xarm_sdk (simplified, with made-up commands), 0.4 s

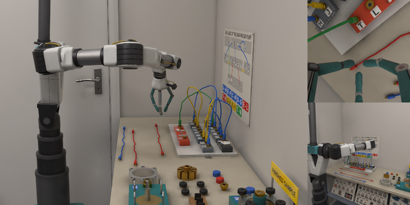R 549 48 107, 8 37 -92, -94 -28 -20, 22, tips 0 -17 200, 14 9 199, -15 9 200. Base. Camera 351 -1933 583, 8 97 -21, 100 -8 0
arm.set_servo_cartesian([549.3, 48.1, 107.4, -167.9, 19.1, -69.3])
arm.set_gripper_position(105)
arm.move_thumb(0.0, -17.0, 199.6)
arm.move_index(14.4, 8.7, 199.1)
arm.move_middle(-15.0, 9.2, 199.6)
base.move(0.0, 0.0, 0.0)

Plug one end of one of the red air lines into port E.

arm.set_servo_cartesian([540.9, 67.6, 85.3, -152.9, 16.8, -35.3])
arm.move_thumb(0.0, -17.4, 200.1)
arm.move_index(14.7, 8.9, 199.2)
arm.move_middle(-14.7, 9.1, 199.5)
base.move(0.1, 0.0, 0.0)
